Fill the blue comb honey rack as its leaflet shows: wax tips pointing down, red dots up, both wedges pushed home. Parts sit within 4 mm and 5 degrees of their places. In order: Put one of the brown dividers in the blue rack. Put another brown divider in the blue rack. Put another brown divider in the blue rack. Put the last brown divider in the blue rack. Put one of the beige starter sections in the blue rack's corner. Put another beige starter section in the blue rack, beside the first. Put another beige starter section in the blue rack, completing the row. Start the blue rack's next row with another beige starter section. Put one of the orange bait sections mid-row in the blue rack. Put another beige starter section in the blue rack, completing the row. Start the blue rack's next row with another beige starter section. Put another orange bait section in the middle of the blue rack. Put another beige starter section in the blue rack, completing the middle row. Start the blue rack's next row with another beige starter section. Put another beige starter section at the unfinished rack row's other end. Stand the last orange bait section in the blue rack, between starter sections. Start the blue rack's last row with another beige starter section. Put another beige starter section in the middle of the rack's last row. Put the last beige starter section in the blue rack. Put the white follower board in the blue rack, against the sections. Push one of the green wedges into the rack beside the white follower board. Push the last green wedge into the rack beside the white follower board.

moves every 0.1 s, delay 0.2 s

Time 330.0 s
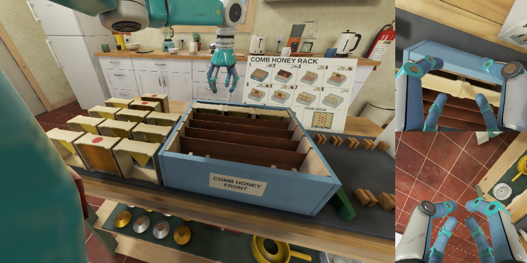C534 R616539189503600500540499592022t500482623i518500623m500518623r482500623e603459122 L522546384501600500563499578068t500541623i541500623m500460623r459500623e463490341 E546534

R499498499
hold
hold
hold
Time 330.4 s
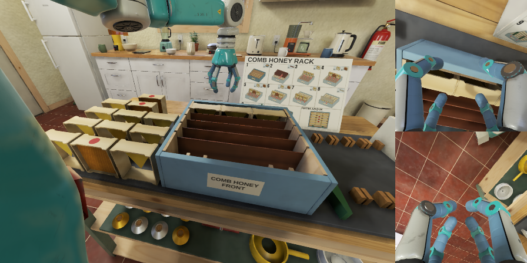C534 R616539189503600500540499592022t500482623i518500623m500518623r482500623e604459122 L522545384501600500563499578068t500541623i541500623m500460623r459500623e463490342 E546534

hold
hold
hold
L491498500500501500500 B500500500
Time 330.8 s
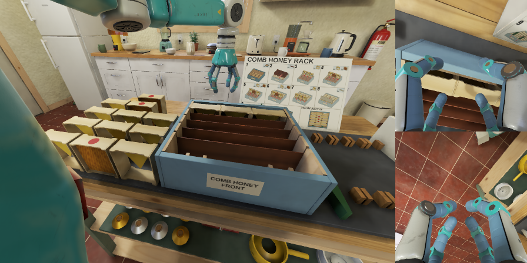C534 R617539189503600500540499592022t500482623i518500623m500518623r482500623e604459123 L522545384501600501563499578068t500541623i541500623m500460623r459500623e463490342 E546534

L480498500
L465498502500502500500
L453497501500504500500
L447496501500505500500
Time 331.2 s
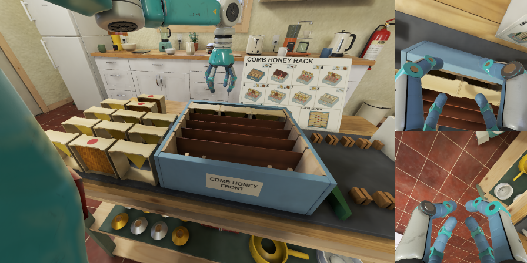C534 R616539189503600500540499592022t500482623i518500623m500518623r482500623e604459122 L516545384501600500564499577068t500541623i541500623m500460623r459500623e453490343 E546534

L446497501499505500500
L447498502499504500500
L447497502500504500500
L446497502500504500500
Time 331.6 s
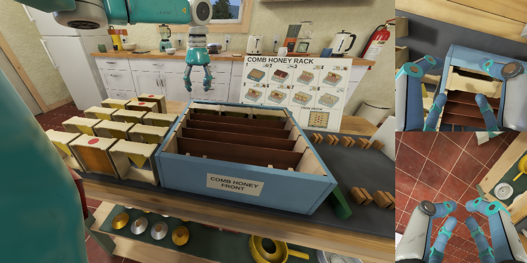C534 R617539189503600500540499592022t500482623i518500623m500518623r482500623e604459122 L493544385501600500569499572068t500541623i541500623m500460623r459500623e431488343 E546534

L446497502499504500500
L446497502499505500500
L446497501500505500500
L446497501500504500500
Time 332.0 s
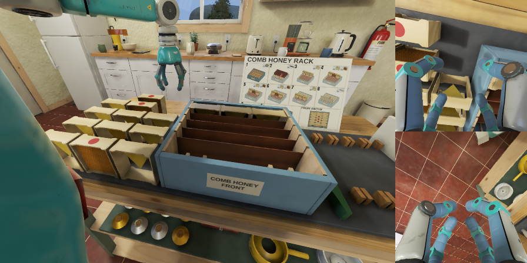C534 R617539189503600500540499592022t500482623i518500623m500518623r482500623e604459123 L470544386501600500574499567068t500541623i541500623m500460623r459500623e412481339 E546534

L446497502500504500500
L446498502500504500500
L446498502499504500500
L446497502499504501500
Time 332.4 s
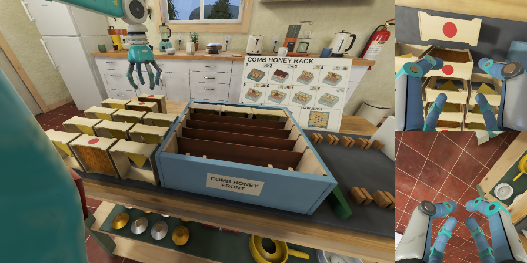C534 R617539189503600500540499592022t500482623i518500623m500518623r482500623e604459123 L446543387501600501578499562068t500541623i541500623m500460623r459500623e399471332 E546534

L448498502500504501500
L456504501500504500500
L466510501500503500500
L480515500
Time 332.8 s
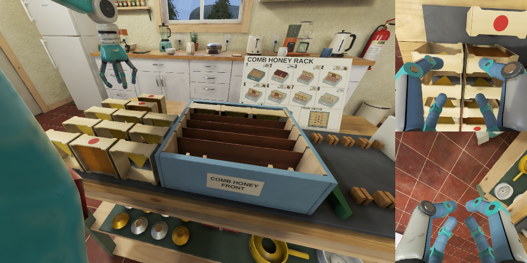C534 R617539189503600500540499592022t500482623i518500623m500518623r482500623e604459123 L423543388500600500582500557068t500541623i541500623m500460623r459500623e394463327 E546534

L492516500
L499510500
hold
hold
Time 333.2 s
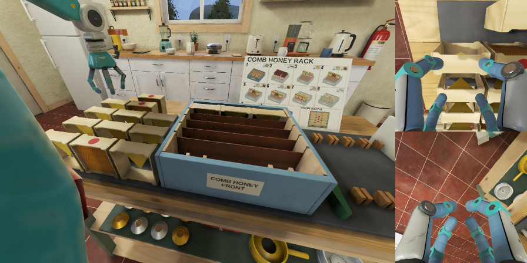C534 R617539189503600500540499592022t500482623i518500623m500518623r482500623e604459122 L416549388500600500583500555068t500541623i541500623m500460623r459500623e393466326 E546534

hold
L499501501500501500500
L499505502
L500511501
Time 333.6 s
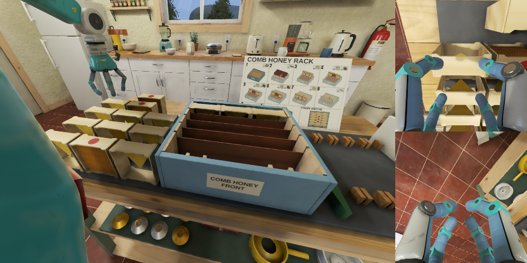C534 R617539189503600500540499592022t500482623i518500623m500518623r482500623e604459123 L416550388500600500583500555068t500541623i541500623m500460623r459500623e393466327 E546534

L500515500
L500517500
L500517500
L500513500
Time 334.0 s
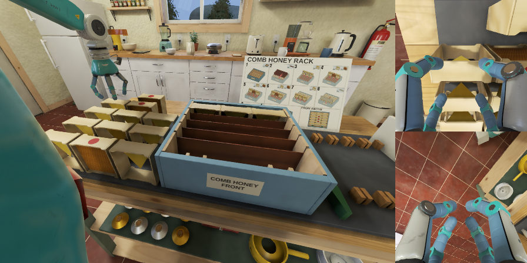C534 R617539189503600500540499592022t500482623i518500623m500518623r482500623e604459122 L416555389500600500584500555068t500541623i541500623m500460623r459500623e394472328 E546534

L500507500
L499502499
hold
hold
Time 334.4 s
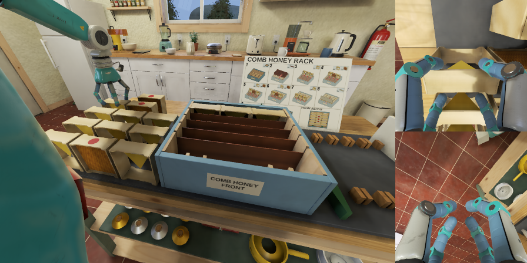C534 R617539189503600500540499592022t500482623i518500623m500518623r482500623e604459122 L416560389500600500584500555068t500541623i541500623m500460623r459500623e394475328 E546534

L500499500t500496500i496500500m500504500r504500500
Lt500495500i490500500m500505500r510500500
Lt500495500i495500500m500505500r505500500
Lt500495500i495500500m500505500r505500500
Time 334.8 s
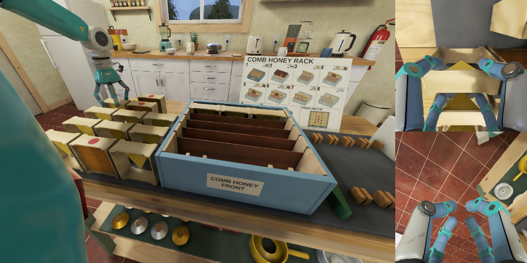C534 R617539189503600500540499592022t500482623i518500623m500518623r482500623e604459122 L416561389500600500584500555065t500539623i539500623m500461623r460500623e394475328 E546534

Lt500495500i496500500m500506500r504500500
Lt500499499i498500499m500502499r503500499
L500498500t500498499i496500499m500504499r505500499
L500491500
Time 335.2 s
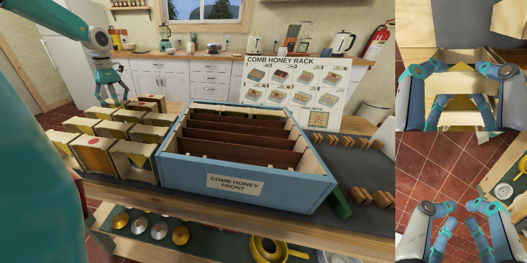C534 R617539189503600500540499592022t500482623i518500623m500518623r482500623e604459122 L416561389500600500584500555057t500535624i534500624m500465624r466500624e394475328 E546534

L500481500m500503499r503500499
L499466500
L499454500
L500449499
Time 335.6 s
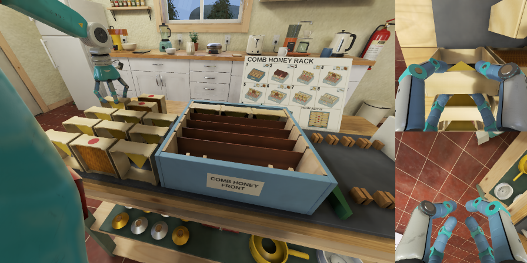C534 R617539189503600500540499592022t500482623i518500623m500518623r482500623e604459122 L416555389500600500584500555057t500535623i534500623m500465623r466500623e393469327 E546534

L503448499
L511451496
L523458492
L535473487501500500500
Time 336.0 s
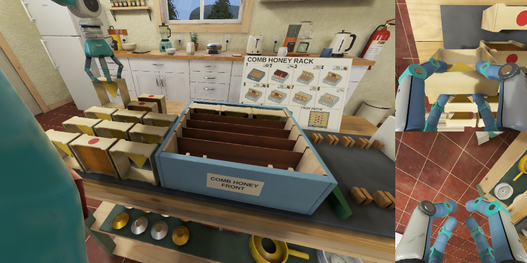C534 R617539189503600500540499592022t500482623i518500623m500518623r482500623e604459123 L417533388500600500584500555057t500535623i534500623m500465623r466500623e394455324 E546534

L544486483502500499500
L547495482502500499500
L548498482502500499500
L549499482502500499500
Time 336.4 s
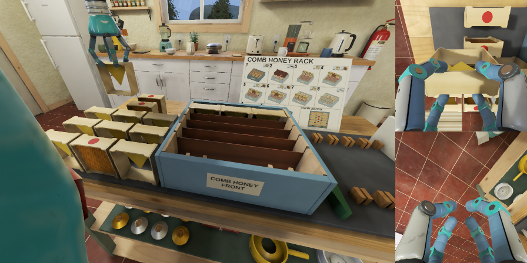C534 R617539189503600500540499592022t500482623i518500623m500518623r482500623e604459123 L434523382500600502584498555057t500535623i534500623m500465623r466500623e394452324 E546534

L549499482
L549499481502500499500
L549499481
L549498481502500500500
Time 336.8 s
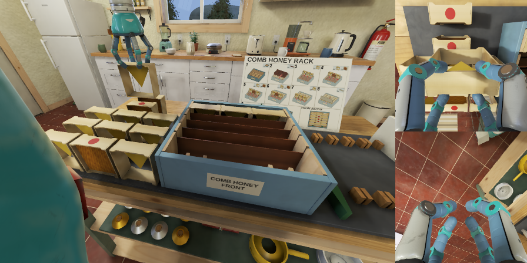C534 R617539189503600500540499592022t500482623i518500623m500518623r482500623e604459122 L455523374501600505584496555057t500535623i534500623m500465623r466500623e398463330 E546534

L548499482
L549499482502501499500
L548499481502501499500
L547498481502500499500
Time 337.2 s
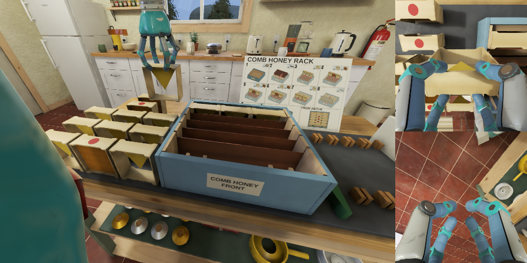C534 R617539189503600500540499592022t500482623i518500623m500518623r482500623e604459122 L477523366501600508584494555057t500535623i534500623m500465623r466500623e410476338 E546534

L546499482
L539501485501500500500
L529503488502500500500
L516507493
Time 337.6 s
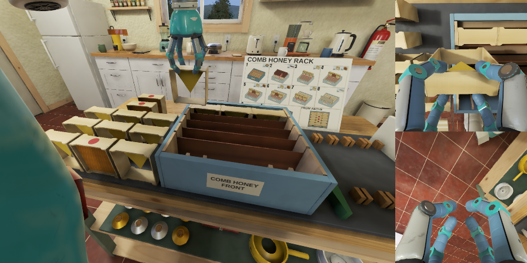C534 R617539189503600500540499592022t500482623i518500623m500518623r482500623e604459122 L498524358502599510584492554057t500535623i534500623m500465623r466500623e428484343 E546534

L507509496
L502507498
hold
hold
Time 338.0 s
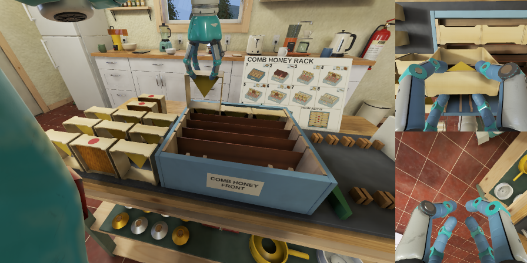C534 R617539189503600500540499592022t500482623i518500623m500518623r482500623e604459122 L505527356502599512584491554057t500535623i534500623m500465623r466500623e432487344 E546534

hold
L498501499
L498504499500501500500
L499507499
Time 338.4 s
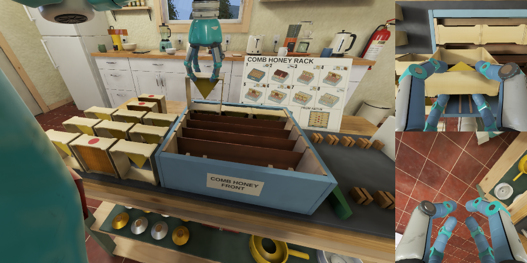C534 R617539189503600500540499592022t500482623i518500623m500518623r482500623e604459122 L505528356503599512584491554057t500535623i534500623m500465623r466500623e432487344 E546534

L500509499
L499511501
L498512502
L497511501
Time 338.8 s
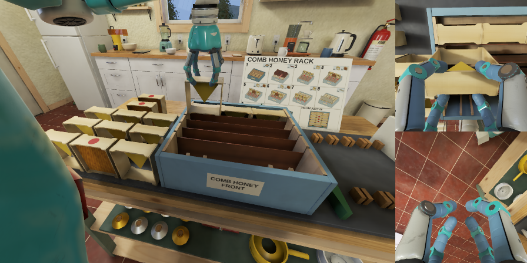C534 R617539189503600500540499592022t500482623i518500623m500518623r482500623e604459122 L504532356503599512584491553057t500535623i534500623m500465623r466500623e432489343 E546534

L497508500
L498504499499500500500
L499502499497500500500
L500502503495500501500
